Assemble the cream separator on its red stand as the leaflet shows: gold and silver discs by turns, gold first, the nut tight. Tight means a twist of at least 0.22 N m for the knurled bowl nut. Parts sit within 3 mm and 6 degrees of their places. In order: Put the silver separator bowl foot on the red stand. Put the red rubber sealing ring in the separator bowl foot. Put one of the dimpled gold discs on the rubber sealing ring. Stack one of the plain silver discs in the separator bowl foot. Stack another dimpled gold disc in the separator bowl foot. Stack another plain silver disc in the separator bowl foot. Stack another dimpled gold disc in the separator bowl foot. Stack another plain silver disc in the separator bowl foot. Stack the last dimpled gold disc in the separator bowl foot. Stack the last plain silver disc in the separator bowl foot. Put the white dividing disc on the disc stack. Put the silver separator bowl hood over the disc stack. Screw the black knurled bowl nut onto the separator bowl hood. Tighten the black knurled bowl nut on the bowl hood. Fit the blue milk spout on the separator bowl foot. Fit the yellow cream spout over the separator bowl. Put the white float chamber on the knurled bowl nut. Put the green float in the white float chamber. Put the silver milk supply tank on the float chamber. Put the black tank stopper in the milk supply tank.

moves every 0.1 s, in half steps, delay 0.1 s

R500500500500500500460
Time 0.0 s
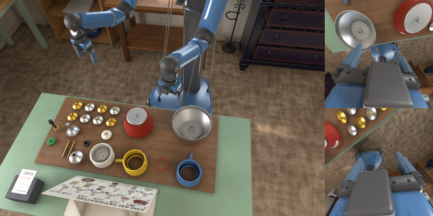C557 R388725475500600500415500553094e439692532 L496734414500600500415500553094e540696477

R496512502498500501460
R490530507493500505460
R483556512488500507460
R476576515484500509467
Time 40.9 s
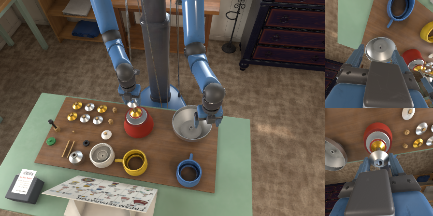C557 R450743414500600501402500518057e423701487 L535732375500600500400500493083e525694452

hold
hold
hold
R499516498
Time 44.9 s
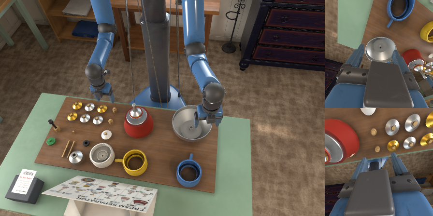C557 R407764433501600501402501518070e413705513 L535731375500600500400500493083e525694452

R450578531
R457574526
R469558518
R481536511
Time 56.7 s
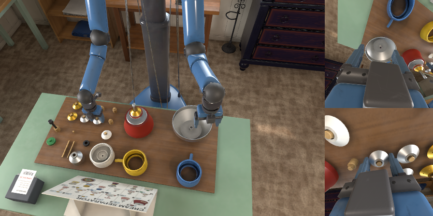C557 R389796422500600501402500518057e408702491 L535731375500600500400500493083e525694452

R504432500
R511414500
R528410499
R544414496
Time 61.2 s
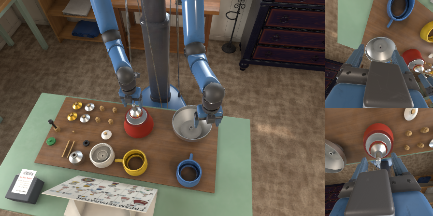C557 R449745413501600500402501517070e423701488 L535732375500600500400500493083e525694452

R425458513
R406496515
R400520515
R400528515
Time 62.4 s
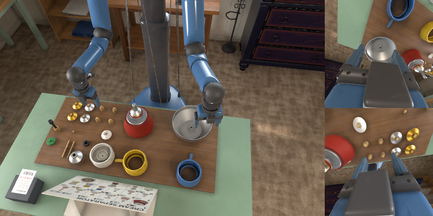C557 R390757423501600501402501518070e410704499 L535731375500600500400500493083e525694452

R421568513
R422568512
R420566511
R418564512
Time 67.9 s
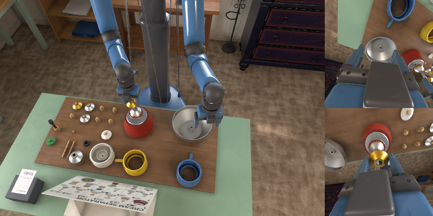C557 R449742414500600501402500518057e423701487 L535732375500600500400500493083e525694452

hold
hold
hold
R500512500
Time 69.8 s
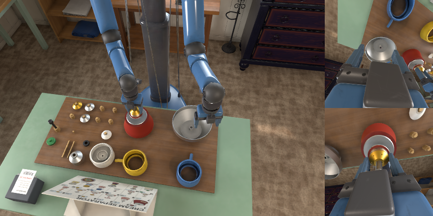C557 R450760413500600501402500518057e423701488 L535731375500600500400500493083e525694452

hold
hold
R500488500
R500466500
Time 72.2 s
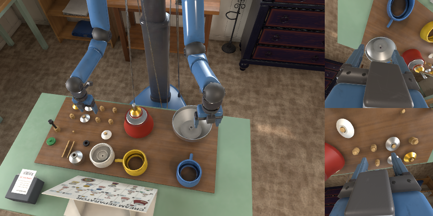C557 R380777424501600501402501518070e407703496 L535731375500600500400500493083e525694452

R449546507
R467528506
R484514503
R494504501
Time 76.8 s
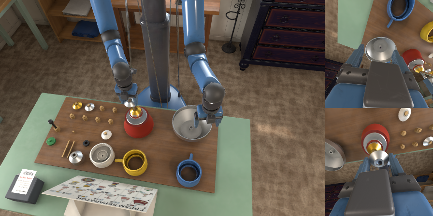C557 R447742414500600501402499517057e422701488 L535732375500600500400500493083e525694452

R513504499
R503502501
hold
hold
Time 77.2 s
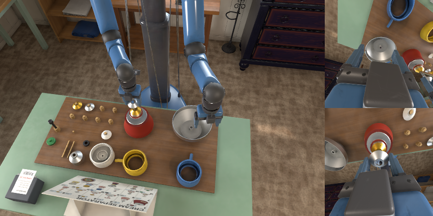C557 R450743413500600500402500518057e423700487 L535731375500600500400500493083e525694452

R500518500
R500540500
R500556500
R500560500
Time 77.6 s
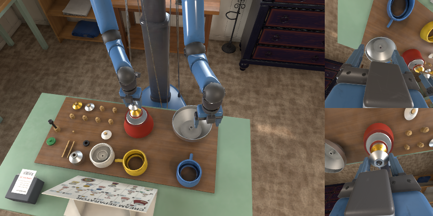C557 R450749413500600501402500518057e423701487 L535732375500600500400500493083e525694452

R498548501
R498530501
R500514500
hold
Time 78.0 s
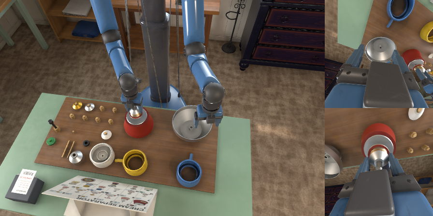C557 R450758413500600501402500517057e423701488 L535731375500600500400500493083e525694452

hold
R500500500500500500514
R500500500500500500513
hold
hold
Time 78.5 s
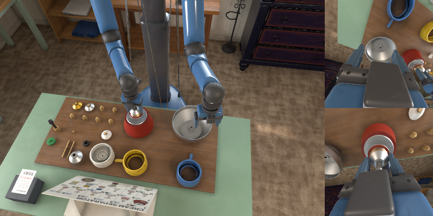C557 R450759413500600501402500517059e423701488 L535731375500600500400500493083e525694452

hold
hold
R500494500
R500476500
R498452501
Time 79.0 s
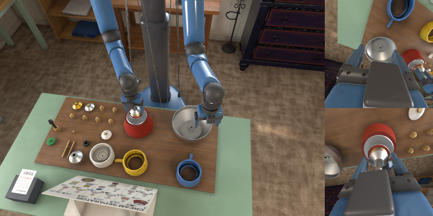C557 R450758413500600500402500518070e423701488 L535731375500600500400500493083e525694452

R496426502
R489414505
R463430514
R432458525
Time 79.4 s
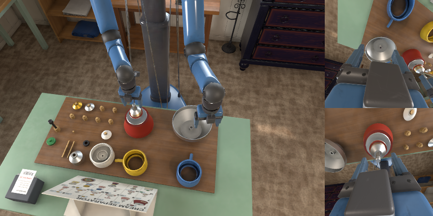C557 R449743414500600500402500517070e423701488 L535732375500600500400500493083e525694452

R412490534
R405514537
R402524536
R404526535
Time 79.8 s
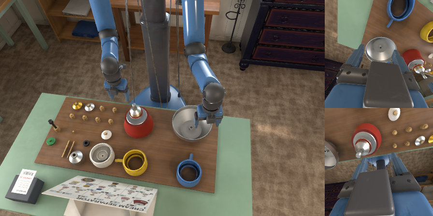C557 R431740420501600500402501518070e417703496 L535732375500600500400500493083e525694452

R406528535
R408532534
R409536536
R410540535
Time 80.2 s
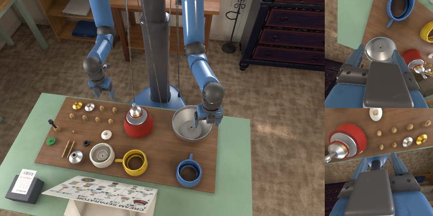C557 R410746428501600500402501517070e413705505 L535731375500600500400500493083e525694452

R414548533
R418558532
R421564530
R423566529
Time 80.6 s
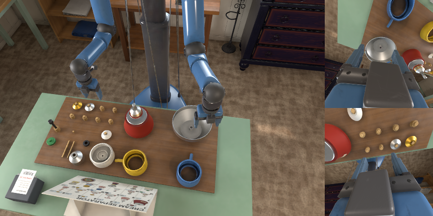C557 R391756435501600500402501518070e413705511 L535731375500600500400500493083e525694452

R423564529
R422564527
R422562527
R421562528
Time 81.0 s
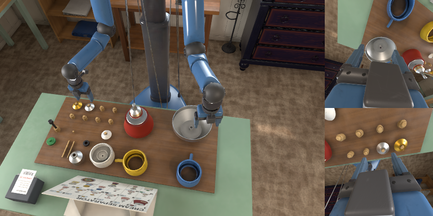C557 R374771441501600501402501518070e412705511 L535731375500600500400500493083e525694452

R424558527
R432550525
R449536518
R470522511
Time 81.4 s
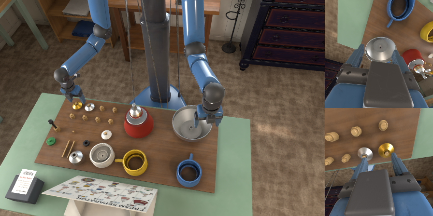C557 R358783447501600500402501517070e407705506 L535731375500600500400500493083e525694452

R486508504
R497502503
hold
hold
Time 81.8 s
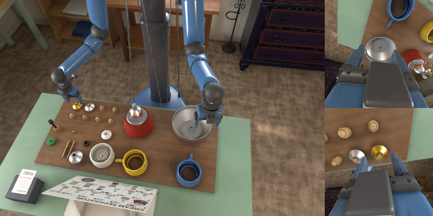C557 R354786448501600500402500517070e405704505 L535731375500600500400500493083e525694452

R500514500
R500528500
R500534500
R497536499
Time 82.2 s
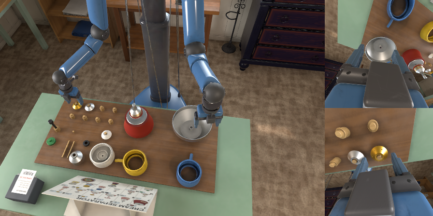C557 R354790449500600501402500517070e405704504 L535731375500600500400500493083e525694452

R500528500
R501516502
R500506500
hold
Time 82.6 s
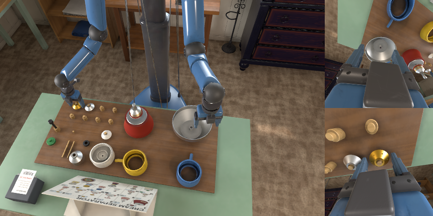C557 R354796449500600501402500517070e403704502 L535731375500600500400500493083e525694452

hold
R500498500500500500460
R500500500500500500460
R500500500500500500460
hold
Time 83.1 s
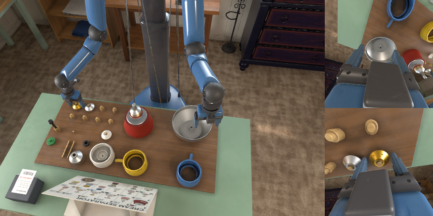C557 R354796448500600501402500517069e403704502 L535731375500600500400500493083e525694452

R500498500500500500460
R500500500500500500490
R501496502500500500490
R501476502500500500490
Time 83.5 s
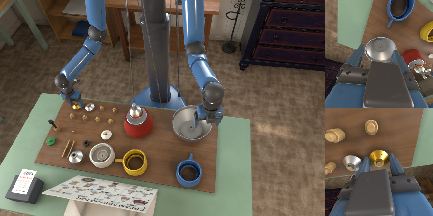C557 R354796448500600501402500518057e403704502 L535731375500600500400500493083e525694452

R505454498
R526434491
R549426483
R568430477
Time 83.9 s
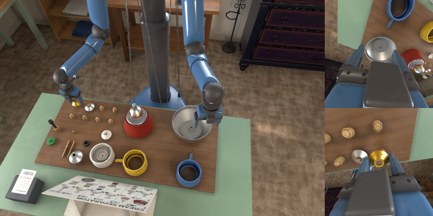C557 R358784447500600500402500518057e406704505 L535731375500600500400500493083e525694452

R578436473
R581438471
R583440470
R583442470
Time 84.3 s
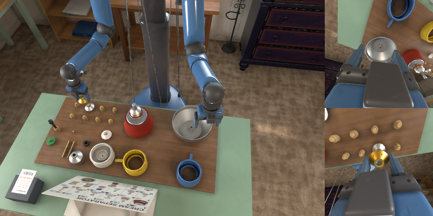C557 R375770441499600501402499517057e412705511 L535732375500600500400500493083e525694452

R583442470
R585444469
R587444469
R586446467
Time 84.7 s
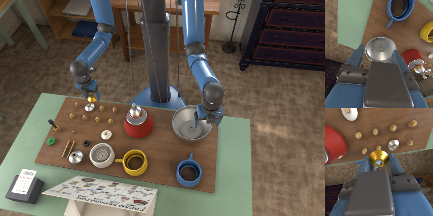C557 R393757434500600501402499517057e413705512 L535731375500600500400500493083e525694452

R586448467
R589450468
R592454466
R594462465
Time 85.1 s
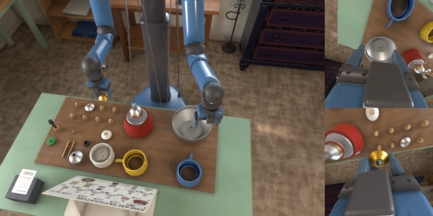C557 R412746427500600500402499518057e413705506 L535731375500600500400500493083e525694452

R596468465
R598478464
R598490464
R592506466
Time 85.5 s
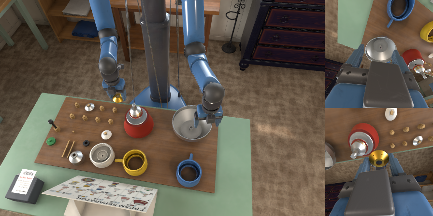C557 R434740419500600501402499518057e417703496 L535731375500600500400500493083e525694452

R582516468
R560514478
R535510489
R514506496
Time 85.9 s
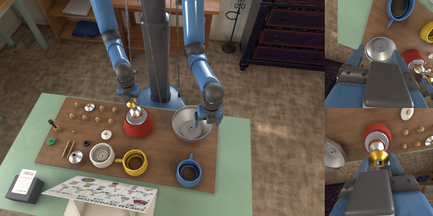C557 R450743413500600501402500517057e423701487 L535732375500600500400500493083e525694452

R502502499
hold
hold
R500518500
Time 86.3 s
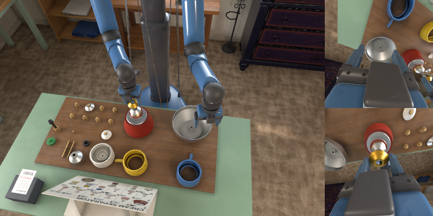C557 R450743413500600501402500518057e423700487 L535731375500600500400500493083e525694452

R501538502
R501552502
R500556500
R498544501
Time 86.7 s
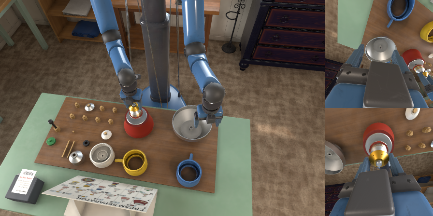C557 R450752413500600501402500518057e423701488 L535732375500600500400500493083e525694452

R498528501
R500512500
hold
hold
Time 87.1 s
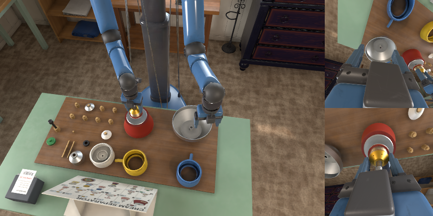C557 R450758413500600501402500518057e423701488 L535731375500600500400500493083e525694452

R501500502500500500514
R500500500500500500513
hold
hold
R501494502
